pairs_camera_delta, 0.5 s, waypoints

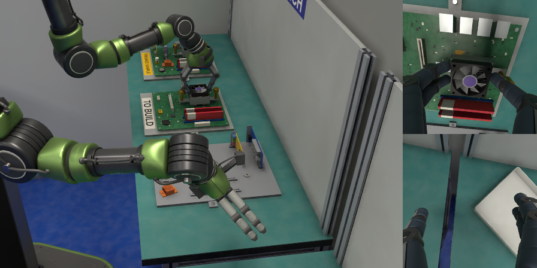R 89 170 1060, 59 68 44, 28 33 -90, 126, tips 0 -75 146, 12 74 147, -12 74 147. L -10 -161 1695, -5 81 58, 98 -6 16, 58, tips 0 39 144, 12 -36 146, -12 -37 147. Base. Camera 920, 2 -81 -58

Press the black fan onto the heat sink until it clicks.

R: position x=+0 y=+0 z=+0 | L: position x=-3 y=-13 z=-12 rotation rx=-1.2 ry=-4.6 rz=+6.5 grip=+4 thumb thumb_x=+0 thumb_y=+1 thumb_z=+1 index index_x=+0 index_y=-3 index_z=+0 middle middle_x=+0 middle_y=-2 middle_z=+0 | base forward=+0 left=+0 turn_left=+0.0
